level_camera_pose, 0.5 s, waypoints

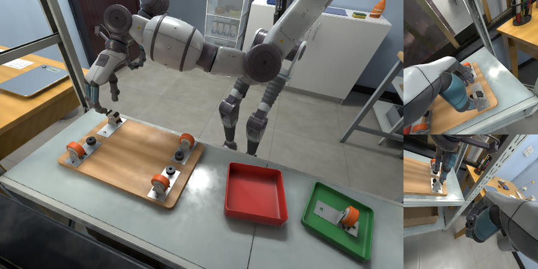R -253 407 844, 0 100 0, -87 0 -50, 18, tips 22 39 153, 33 79 154, 9 76 154. L -294 429 588, -1 100 0, 37 1 93, 48, tips 21 -24 153, 33 -92 155, 9 -92 155. Base. Camera 1253, 5 69 72, 100 -7 0
R437602461500600500413500450018t500500500i500500500m500500500 L427607397499600500537501593048t500500500i500500500m500500500 B500500500

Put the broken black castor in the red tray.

R437602461500600500413500450004t501510497i499495499m500495498 L428619397499600500537501593048t500500501
